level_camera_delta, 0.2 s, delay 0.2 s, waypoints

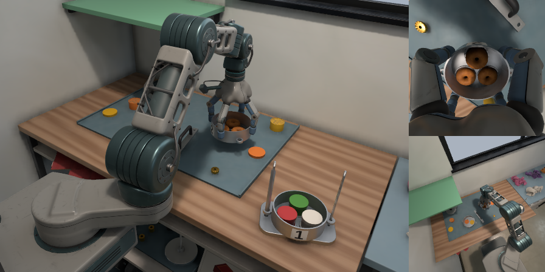R 99 578 959, 0 100 0, 50 0 87, 125, tips 0 -72 158, 71 0 158, 0 72 158, -72 0 158. Base. Camera 667, 1 55 84, 100 -2 0

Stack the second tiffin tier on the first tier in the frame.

R538449422498554501485t500521500i466500498m500465498r534500498 B500500500
